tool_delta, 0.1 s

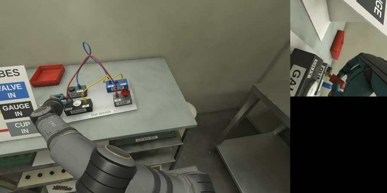R -352 467 440, 33 55 77, -89 -10 45, 2, tips 15 28 90, 15 48 91, 6 38 53. Base. Head -10 46. Camera 558, 0 72 70, 100 0 0

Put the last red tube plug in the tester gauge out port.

R503506504498500499498t503516492i503485489m500500500 B500500500 E500500
